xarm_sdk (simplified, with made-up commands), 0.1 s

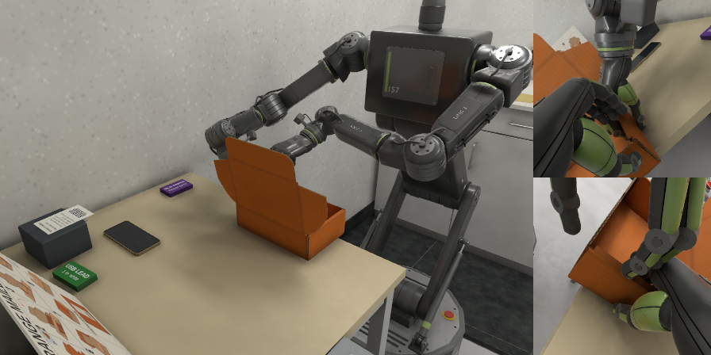R 511 -219 817, 1 0 -100, 0 100 0, 7, tips 15 48 123, 21 70 125, 4 71 124, -13 70 121, -27 70 109. L 438 -208 886, 37 -10 -92, -89 25 -39, 51, tips 15 -14 124, 21 -80 125, 4 -80 125, -12 -81 122, -27 -83 109. Base. Camera 1205 485 1402, -65 -61 -44, -68 73 -2
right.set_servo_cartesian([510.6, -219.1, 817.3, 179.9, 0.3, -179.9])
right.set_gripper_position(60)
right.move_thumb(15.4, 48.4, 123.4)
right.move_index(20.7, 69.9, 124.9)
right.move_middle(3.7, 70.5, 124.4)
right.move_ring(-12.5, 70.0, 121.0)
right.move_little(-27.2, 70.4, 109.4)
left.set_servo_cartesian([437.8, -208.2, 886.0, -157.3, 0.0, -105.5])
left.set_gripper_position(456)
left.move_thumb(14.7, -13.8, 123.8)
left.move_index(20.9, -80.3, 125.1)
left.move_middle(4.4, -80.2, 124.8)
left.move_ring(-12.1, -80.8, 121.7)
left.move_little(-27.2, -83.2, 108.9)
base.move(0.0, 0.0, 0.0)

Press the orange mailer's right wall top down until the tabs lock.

right.set_servo_cartesian([510.6, -219.2, 816.6, 180.0, 0.4, -179.9])
right.set_gripper_position(0)
right.move_thumb(15.6, 51.4, 121.9)
right.move_index(20.7, 68.6, 124.8)
right.move_middle(3.7, 69.7, 124.0)
right.move_ring(-12.4, 68.8, 121.0)
right.move_little(-27.3, 70.2, 109.3)
left.set_servo_cartesian([437.9, -208.1, 885.8, -157.4, -0.1, -105.7])
left.move_thumb(14.8, -14.1, 123.9)
left.move_index(21.2, -79.6, 125.1)
left.move_middle(4.4, -80.3, 124.8)
left.move_ring(-12.1, -80.6, 121.7)
left.move_little(-27.3, -83.2, 108.9)
base.move(0.1, -0.1, 0.0)
